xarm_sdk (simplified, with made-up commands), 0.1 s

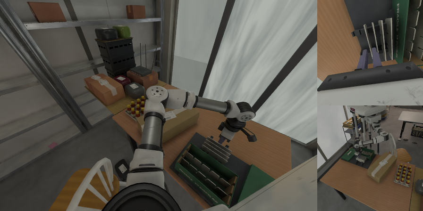R 419 -465 137, 0 0 -100, -45 89 0, 14. Base. Head -21 41. Camera 249 -29 669, 70 -26 -66, -35 -94 0
arm.set_servo_cartesian([419.1, -464.8, 137.1, 180.0, 0.2, -153.1])
arm.set_gripper_position(106)
base.move(0.0, 0.0, 0.0)
head.move(-20.5, 41.3)

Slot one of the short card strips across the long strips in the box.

arm.set_servo_cartesian([419.1, -464.7, 132.0, 180.1, 0.3, -153.1])
base.move(-0.2, 0.1, 0.0)
head.move(-20.4, 41.4)
